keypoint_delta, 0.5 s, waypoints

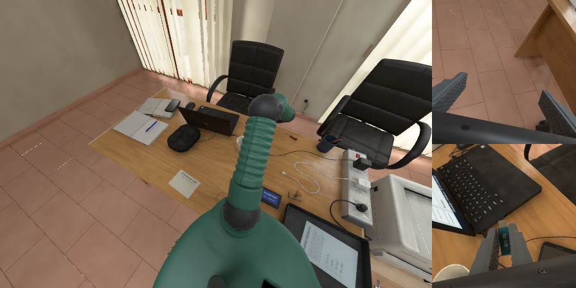R 205 638 652, -48 71 52, 73 0 68, 17. L -523 577 -342, -31 66 68, 83 -16 54, 110. Base. Head -58 53. Camera 772, 0 80 60, 100 0 0

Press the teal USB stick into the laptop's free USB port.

R497497497513501512489500489 L497503497501499501501500501 B497480525
